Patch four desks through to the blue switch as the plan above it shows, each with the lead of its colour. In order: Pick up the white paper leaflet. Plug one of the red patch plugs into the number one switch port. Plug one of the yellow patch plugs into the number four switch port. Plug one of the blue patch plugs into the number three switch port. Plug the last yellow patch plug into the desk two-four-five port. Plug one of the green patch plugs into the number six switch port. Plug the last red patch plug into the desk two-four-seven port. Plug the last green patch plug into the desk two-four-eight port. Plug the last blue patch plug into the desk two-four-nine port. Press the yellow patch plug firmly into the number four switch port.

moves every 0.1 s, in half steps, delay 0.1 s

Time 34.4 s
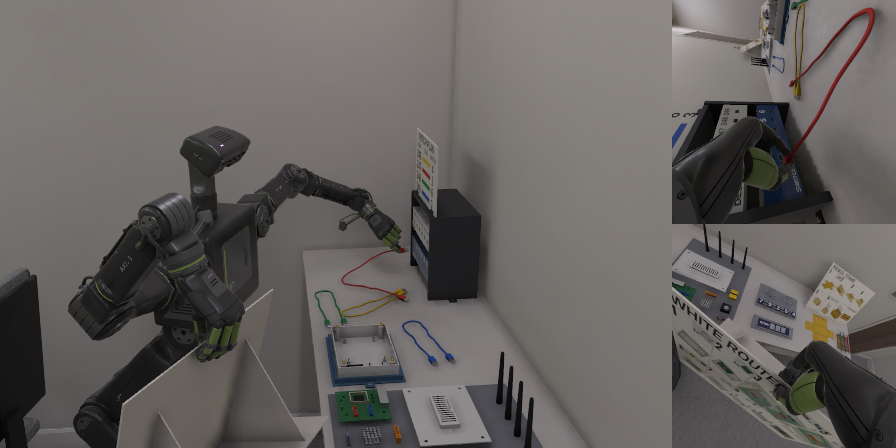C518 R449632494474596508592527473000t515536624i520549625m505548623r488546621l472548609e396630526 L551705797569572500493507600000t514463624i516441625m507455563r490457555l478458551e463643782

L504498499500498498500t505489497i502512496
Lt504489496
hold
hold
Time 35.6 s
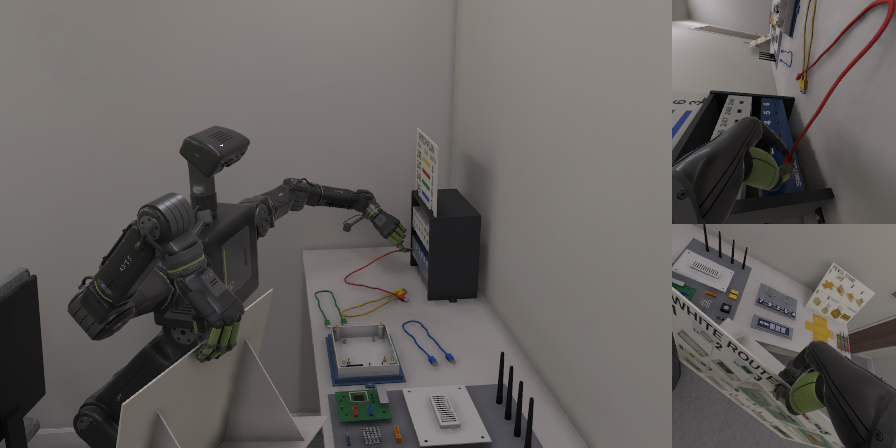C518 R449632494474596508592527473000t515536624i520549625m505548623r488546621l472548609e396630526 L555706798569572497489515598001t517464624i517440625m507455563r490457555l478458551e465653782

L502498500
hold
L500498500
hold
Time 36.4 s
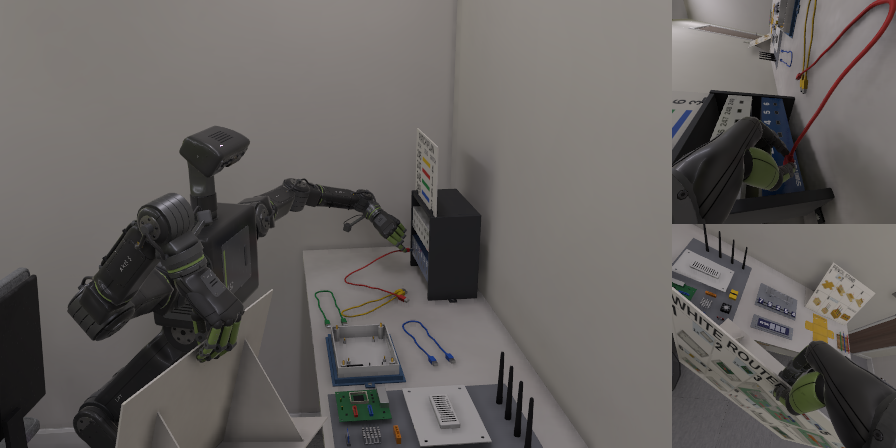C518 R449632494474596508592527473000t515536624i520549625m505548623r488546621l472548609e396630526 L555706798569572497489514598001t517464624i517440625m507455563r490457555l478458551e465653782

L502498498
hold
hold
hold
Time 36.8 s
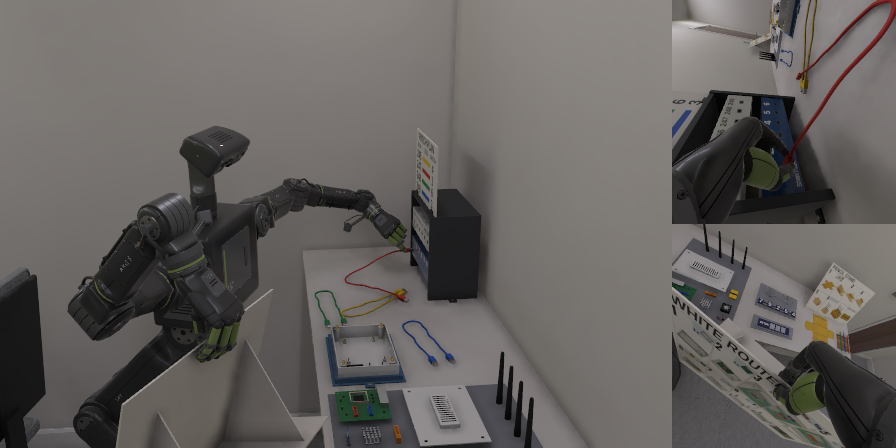C518 R449632494474596508592527473000t515536624i520549625m505548623r488546621l472548609e396630526 L555706797569572497489514598001t517464624i517440625m507455563r490457555l478458551e465653782

hold
L498498500502504500500
L498498500506506501500
L496498501510510502500
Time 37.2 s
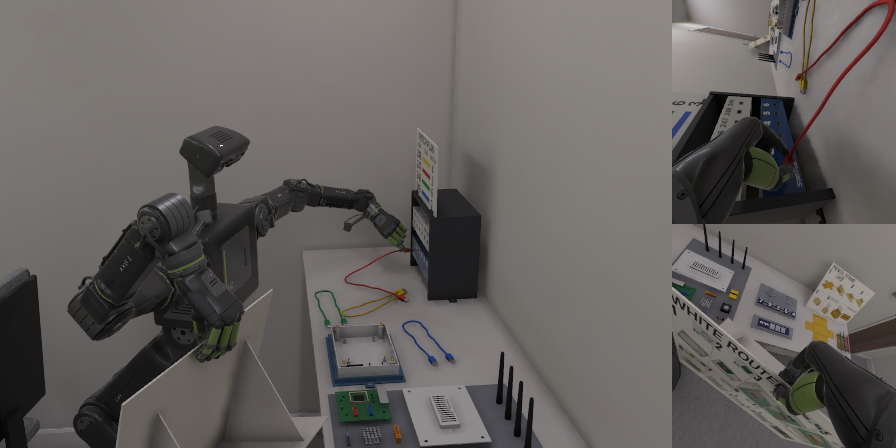C518 R449632494474596508592527473000t515536624i520549625m505548623r488546621l472548609e396630526 L555706798569572497491513599001t517464624i517440625m507455563r490457555l478458551e465653782

L496498503512512502500
L498498502510510500500
L500498500506506501500
hold
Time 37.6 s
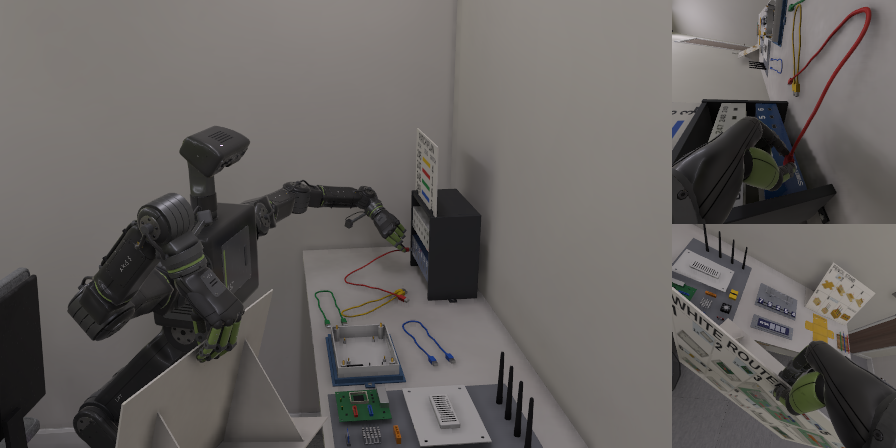C518 R449632494474596508592527473000t515536624i520549625m505548623r488546621l472548609e396630526 L554706798568573497499505600001t517464624i517440625m507455563r490457555l478458551e466655781

hold
Lt500488496i501513495
hold
hold
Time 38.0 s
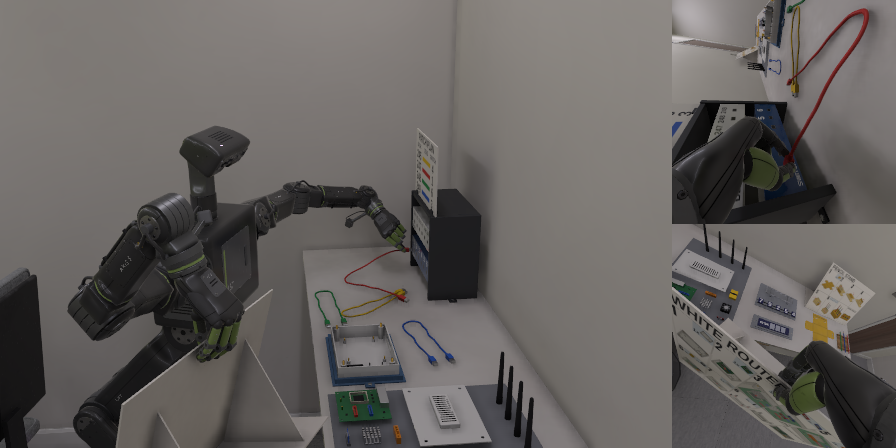C518 R449632494474596508592527473000t515536624i520549625m505548623r488546621l472548609e396630526 L554706798568574497499505600001t516464624i516440625m507455563r490457555l478458551e466655781

hold
hold
hold
L500500500498500498500
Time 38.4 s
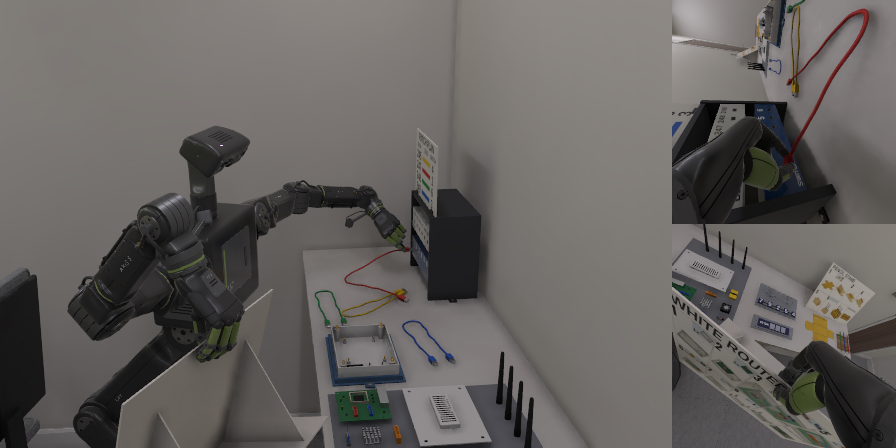C518 R449632494474596508592527473000t515536624i520549625m505548623r488546621l472548609e396630526 L554706798568574497499505600001t516464624i516440625m507455563r490457555l478458551e466655781

L502504500493500493500
L504506501492500489500
L507502503
L508500501
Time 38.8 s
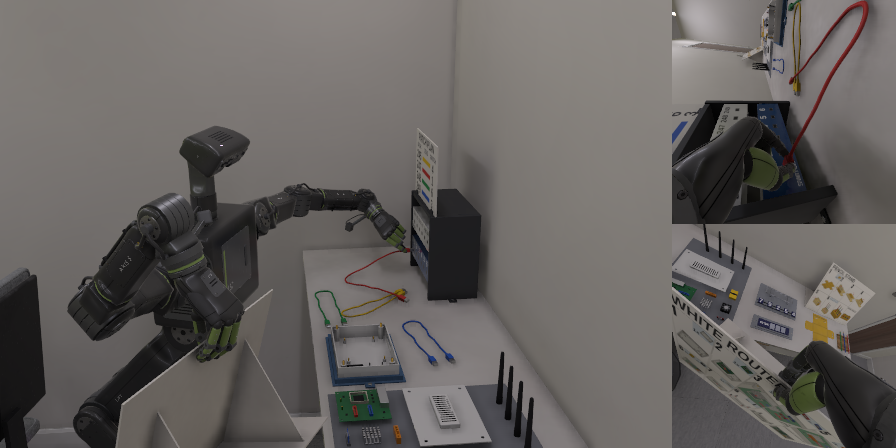C518 R449632494474596508592527473000t515536624i520549625m505548623r488546621l472548609e396630526 L555707798571570494499509600001t516464624i516440625m507455563r490457555l478458551e467658781

L508498499
L506498501
L508498501i502514495
L508500501t501484494i503517493
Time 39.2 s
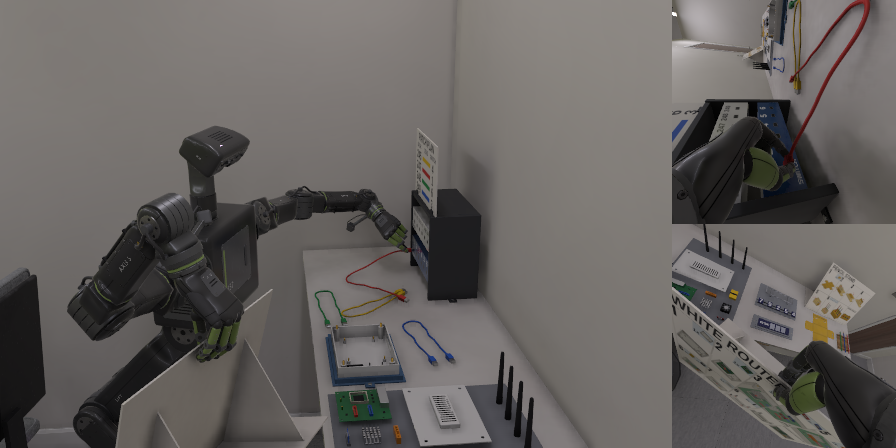C518 R449632494474596508593527473000t515536624i520549625m505548623r488546621l472548609e396630526 L556707798571570494499509600001t516464624i516440625m507455563r490457555l478458551e469660780

L510500500t501481493i504520492
L512500502t501478491i504523490
L512500502t501476490i504526488
L512502500t500473488i502529485
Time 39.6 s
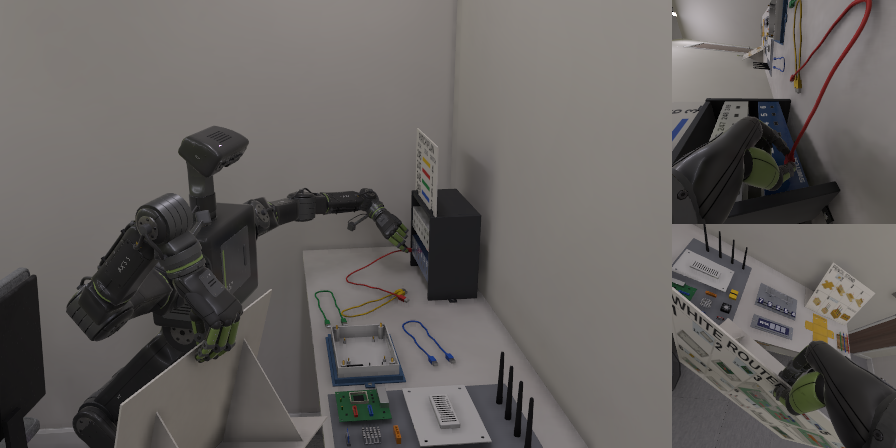C518 R449632494475596508593527473000t515536624i520549625m505548623r488546621l472548609e396630526 L557706798571570494499509600000t518463624i520441625m507455563r490457555l478458551e471662778

L512502498
L500500500500500500500t502474488i504528486
hold
hold
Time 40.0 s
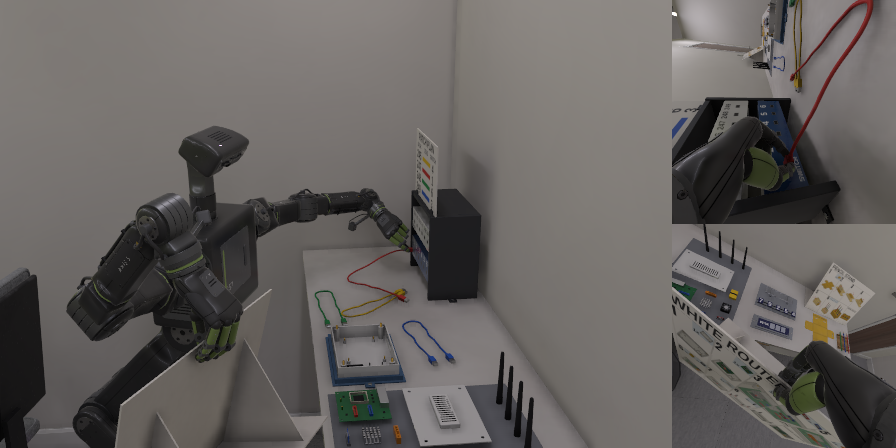C518 R449632494474596508592527473000t515536624i520549625m505548623r488546621l472548609e395630526 L558707798571570494499509600000t516463624i516441625m507455563r490457555l478458551e472662778

hold
hold
L504500497
Lt504471487i506530485
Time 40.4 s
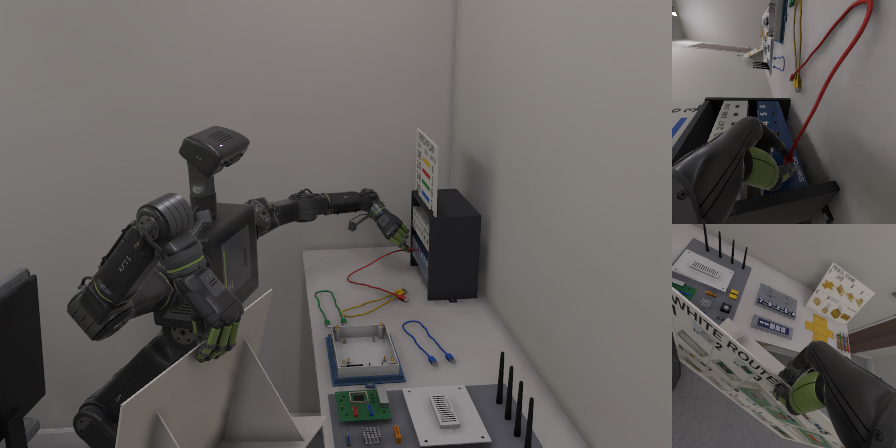C518 R449632494474596508592527473000t515536624i520549625m505548623r488546621l472548609e395630526 L558707798571570494499509600000t516463624i516441625m507455563r490457555l478458551e472662778

L506500501500500498500t504465482i507535480
L509500503t505464481i508536479
L515500508500498498500
L524500509i508537478
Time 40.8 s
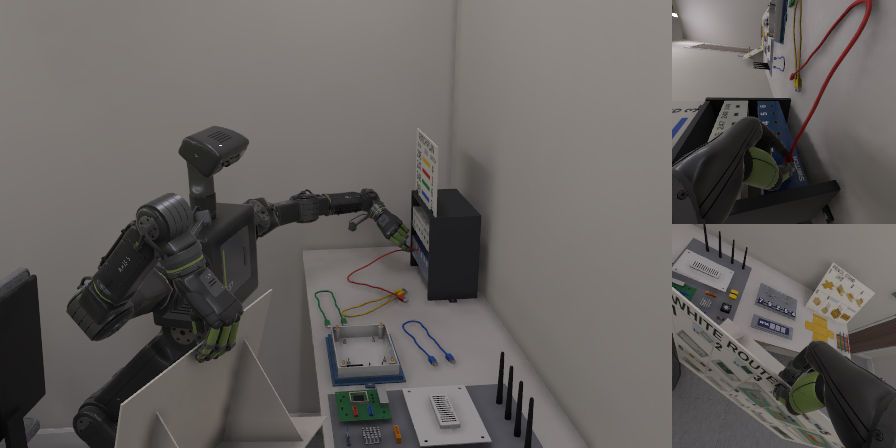C518 R449632494475596508593527473000t515536624i520549625m505548623r488546621l472548609e396630526 L558707799571570494500509600000t516462623i516440625m507455563r490457555l478458551e476663776

L525500504
L522502501t503467481i507538479e541490476
Le530490481
hold
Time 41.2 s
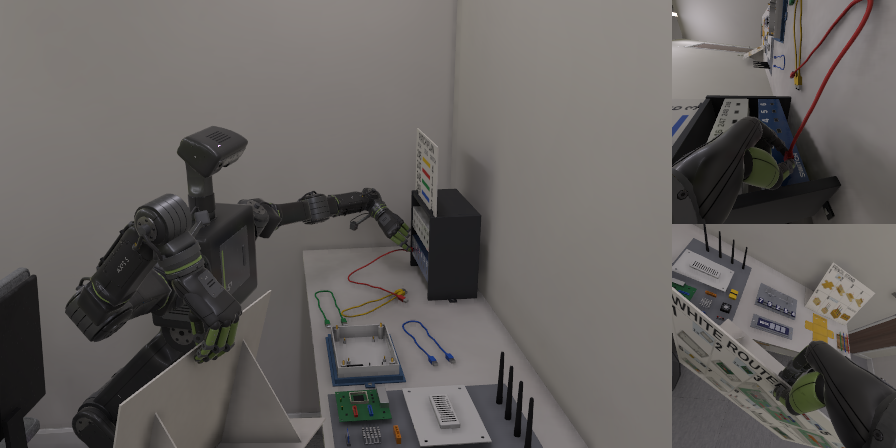C518 R448632494475596508593527473000t515536624i520549625m505548623r488546621l472548609e396630526 L560706799571570494500509600000t519459622i516437625m507455563r490457555l478458551e484662771

hold
hold
L505502503502498498500t501473486i506535483e471512521
L500502498t500488495i502516495
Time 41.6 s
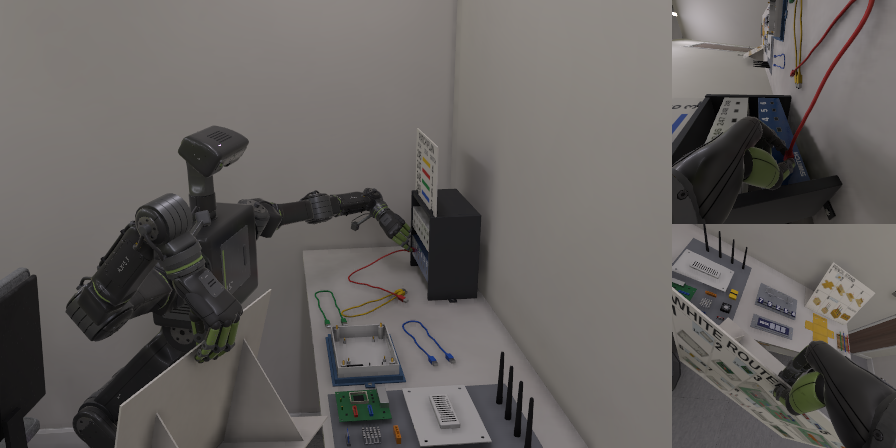C518 R448632494475596508593527473000t515536624i520549625m505548623r488546621l472548609e395630526 L560706799571570494500509600000t519459622i516437625m507455563r490457555l478458551e484661771

L499500494500498500500t500501500i500499500
Lt500502500i500497500
Lt500503500i500495500
Lt499511501i500492500m500501504r500502504l500501503
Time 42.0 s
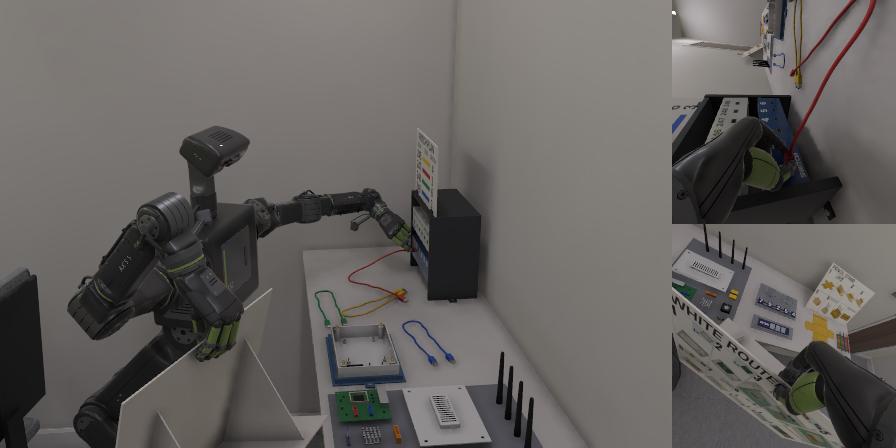C518 R449631494474596508592527473000t515536624i520549625m505548623r488546621l472548609e395630526 L560706799572570495499509600002t519462623i516435625m507455563r490457555l478458551e475663776

L496494499t497514501i499496500m500501506
L488488500t497512501i499499500m500500506r500502507l501502506
L480478503t498505501m500500506r500501504l500501504
L474470502m500500506l500500503
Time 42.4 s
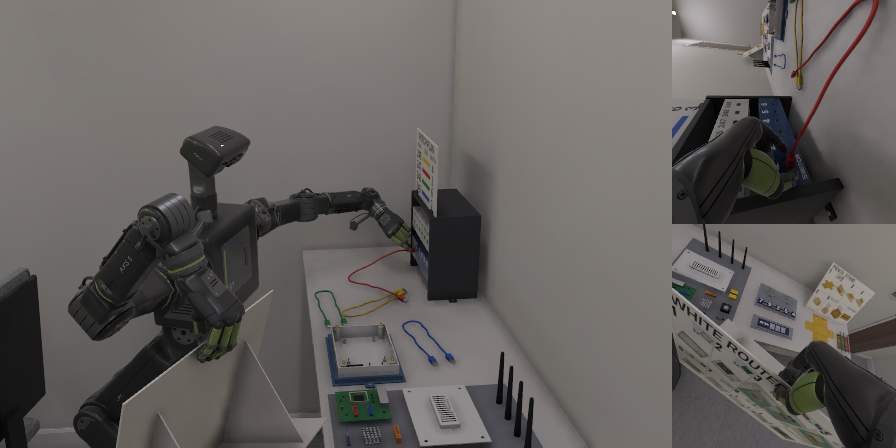C518 R449632494474596508592527473000t515536624i520549625m505548623r488546621l472548609e396630526 L558705799572569495499509600018t516476624i515430626m507456569r490460561l478460555e473662778

L473468498498498500500m500501504r500500502l500500502
L476472491498496502500t499499500m500500502
L485480482499490504500t499500500r500500502
L490488473499480508500r500500502l501500501
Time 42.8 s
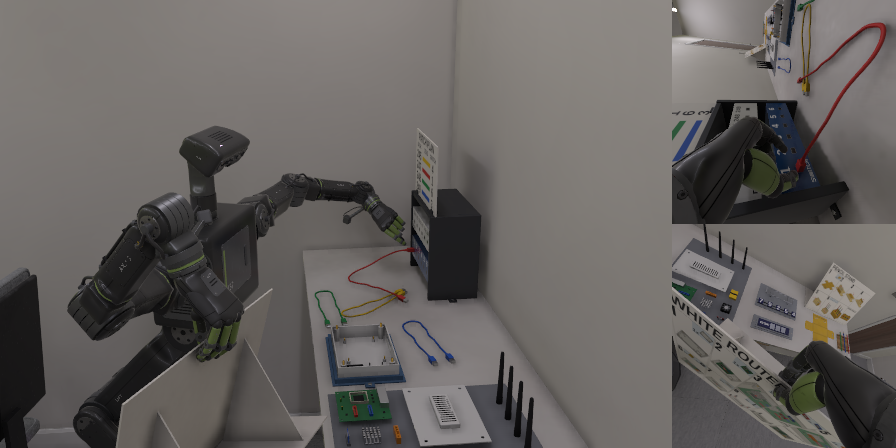C518 R449632494474596508592527473000t515536624i520549625m505548623r488546621l472548609e396630526 L553698797571571498495509599017t515476624i515430626m507457574r490460564l478460558e463643782

L491496469498470512500e480400489
L493500467496466513500
L497502464496466513500l500501501
L498500462496464513500
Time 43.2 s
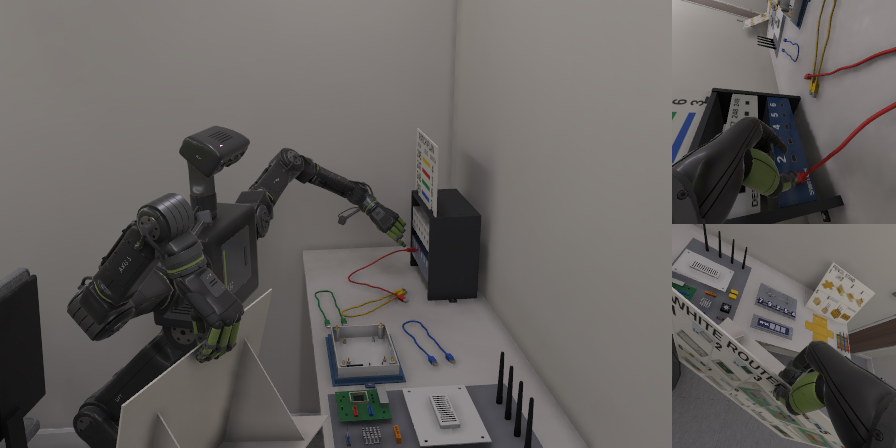C518 R449632494474596508592527473000t515536624i520549625m505548623r488546621l472548609e395630526 L552699791564576511473509596017t515476624i515430626m507457574r490460566l479460559e460629781

L498502462496466511500
L498502462496466511500
L499500464496466513500
L501500464494466511500
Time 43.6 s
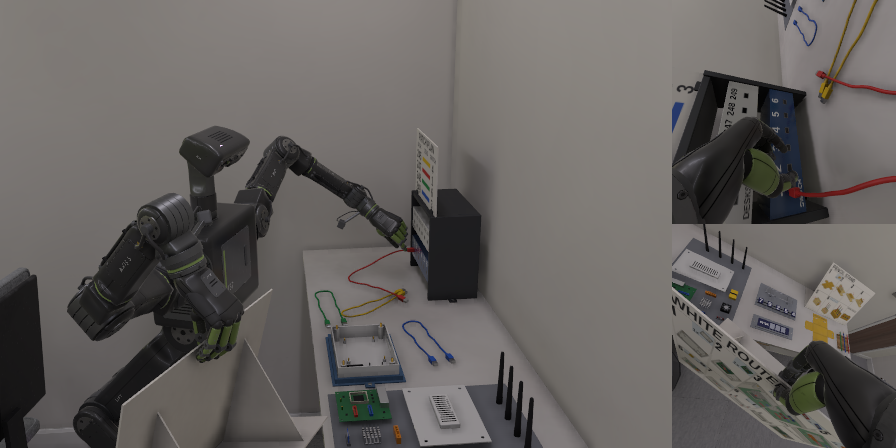C518 R449632494474596508592527473000t515536624i520549625m505548623r488546621l472548609e395630526 L551699784552582524448508585017t515476624i515430626m507457574r490460566l479461560e457618778

L501502464491466509500
L501502464492466511500
L499500466492466511500
L501500464491466509500
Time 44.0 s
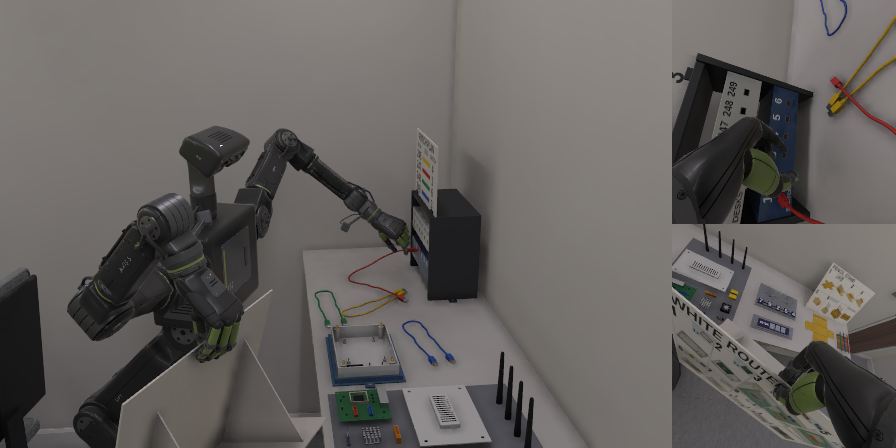C518 R449632494474596508592527473000t515536624i520549625m505548623r488546621l472548609e396630526 L550700776538587531427508568017t515476624i515430626m507457574r490460566l479461560e458612774

L501500465491468507500
L499502466491466507500
L499502466491466507500
L499502466489466508500
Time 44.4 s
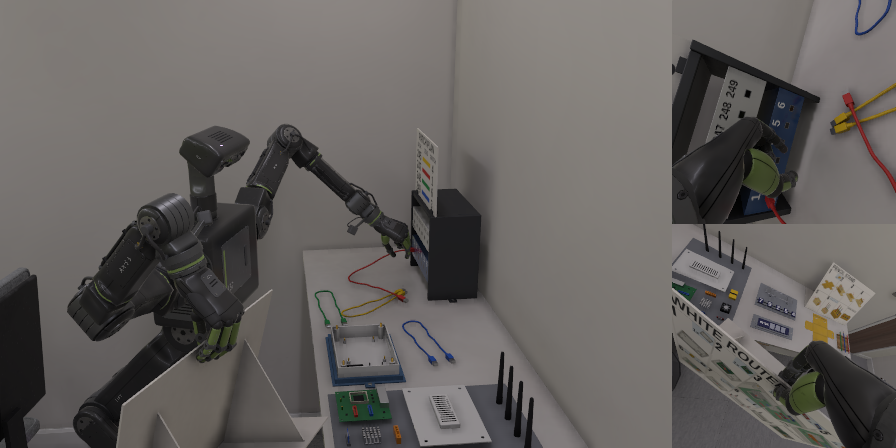C518 R449632494474596508592527473000t515536624i520549625m505548623r488546621l472548609e395630526 L550700768524591533412507546017t515476624i515430626m507457574r490460566l479461560e461608771

L499502468489466506500
L499502466489466506500
L499502466487466506500
L499502468486466504500
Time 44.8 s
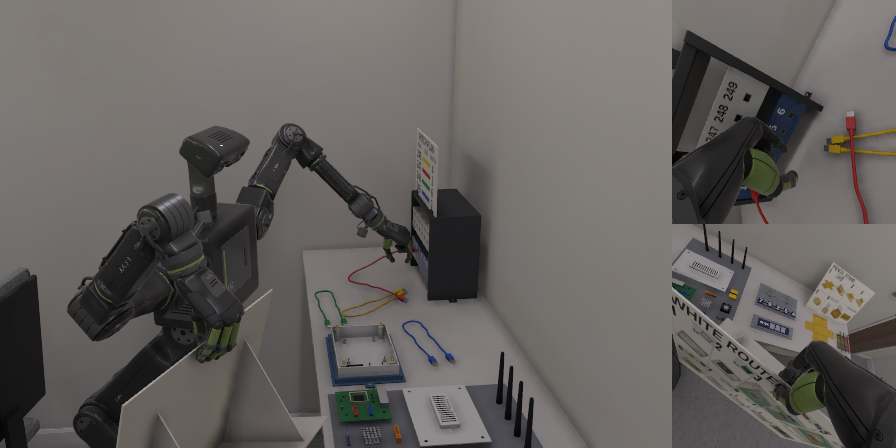C518 R449632494474596508592527473000t515536624i520549625m505548623r488546621l472548609e395630526 L549701759510596528402505518017t515476624i515430626m507457574r490460566l479461560e465607769

L499504468488468504500
L499502468488468502500
L497502468488466502500
L497502468486466502500
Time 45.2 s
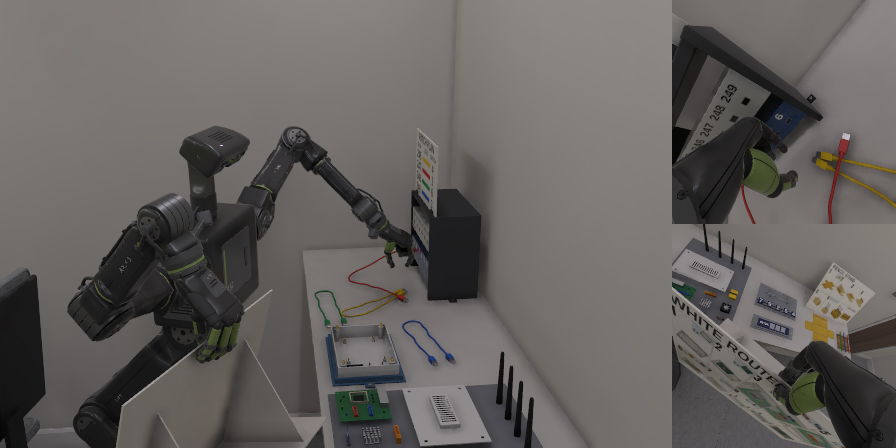C518 R449632494474596508592527473000t515536624i520549625m505548623r488546621l472548609e395630526 L548702752502598520400504492017t515476624i515430626m507457574r490460566l479461560e468610770

L497502468486466500500
L497502468488466498500
L497504468488466498500
L497504468488466498500e527506488
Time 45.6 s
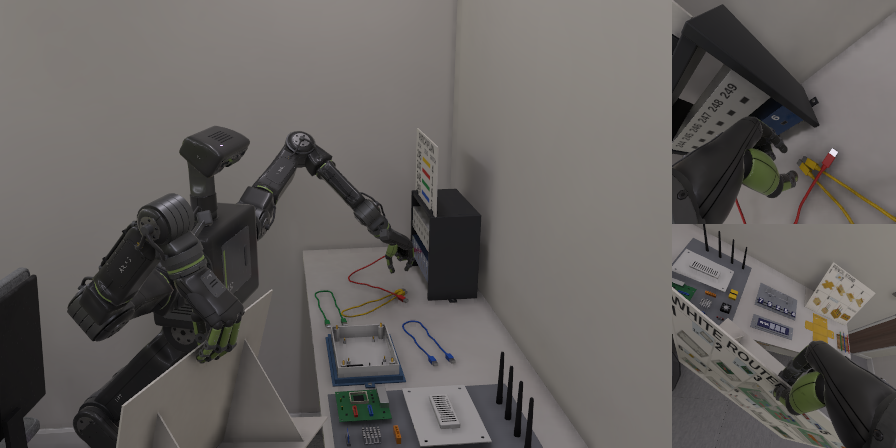C518 R449632494474596508592527473000t515536624i520549625m505548623r488546621l472548609e395630526 L548702745499599511405503469017t515476624i515430626m507457574r490460566l479461560e471613770

L497506468488468498500
L498510470490472498500
L497524478491476497500
L498542486493484497500
